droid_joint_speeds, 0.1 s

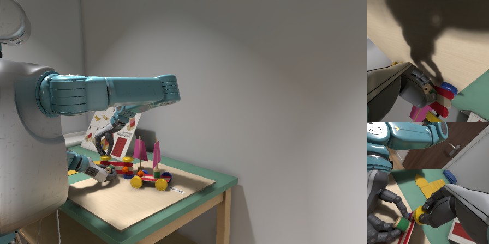R joints 101 40 -109 100 110 -40 -37, 479 -92 111, 0 0 -100, 10 99 0, 12, tips 16 32 124, 21 60 125, 4 60 125. L joints 70 -1 -113 98 -9 -71 -14, 448 -121 46, 98 3 -19, 8 84 54, 18, tips 15 -29 123, 21 -61 125, 4 -64 125. Torso joints 260. Base. Camera -543 -697 462, 95 24 -18, 25 -97 0

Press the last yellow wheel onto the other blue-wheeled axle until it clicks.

[-0.04, -0.01, -0.06, -0.04, 0.03, 0.07, -0.08, 0.87, 0.000, 0.000, 0.000, 0.000, 0.000, 0.000, 0.000, 0.000, 0.000, 0.00, 0.00, 0.00, -0.01, 0.00, 0.00, 0.00, 0.96, 0.000, 0.000, 0.000, 0.000, 0.000, 0.000, 0.000, 0.000, 0.000, 0.000, 0.000, 0.000, 0.00]
